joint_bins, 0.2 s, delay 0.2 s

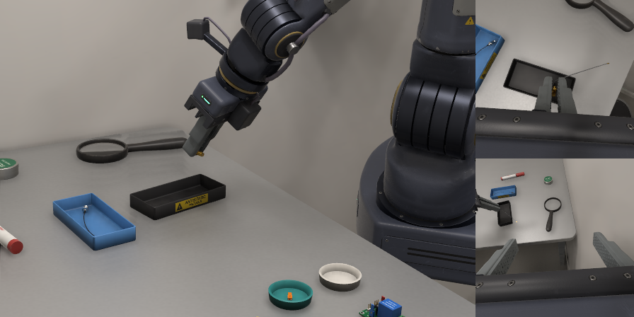R joints -8 -14 16 117 12 38 145, 380 -63 280, 54 57 -63, 73 -69 0, 110. L joints 80 -11 53 130 32 28 107, 386 291 83, 52 -18 -84, -32 -95 0, 8. Torso joints 393. Camera 45 1294 457, 25 -90 -35, -96 -28 3

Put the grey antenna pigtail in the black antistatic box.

128 128 128 128 128 128 128 255 126 155 126 104 98 146 120 0 128
